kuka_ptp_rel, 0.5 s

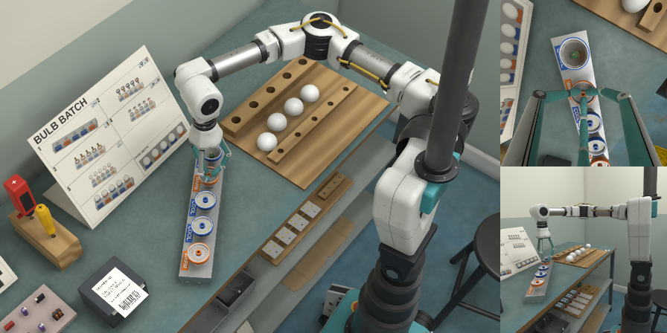R joints 96 13 -90 79 -89 90 78, 541 83 81, 0 0 -100, -98 19 0, 9, tips 0 -12 199, 8 6 199, -10 6 199. Torso joints 294. Base. Camera -160 900 1488, 35 -50 -79, -82 -57 0

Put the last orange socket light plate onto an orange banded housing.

PTP_REL {A1 -0.05, A2 -0.05, A3 -0.02, A4 -0.15, A5 -0.03, A6 -0.03, A7 -0.10}
GRIP(17.8)
SET_thumb({thumb_x 0.0, thumb_y -10.1, thumb_z 1.9})
SET_index({index_x 11.4, index_y 7.3, index_z 3.3})
SET_middle({middle_x -13.2, middle_y 7.5, middle_z 3.3})
